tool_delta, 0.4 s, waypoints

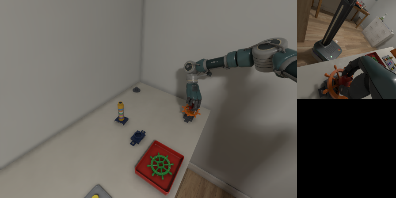R 289 481 591, 1 100 -1, 10 -1 -99, 22, tips 16 28 124, 24 64 125, 6 65 125, -10 43 56, -22 42 51. Base. Camera 567, 4 60 80, 100 -7 0

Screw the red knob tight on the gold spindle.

R501501502500499590486t500512497i500495498m500494498r500500500l501499501 B500499500
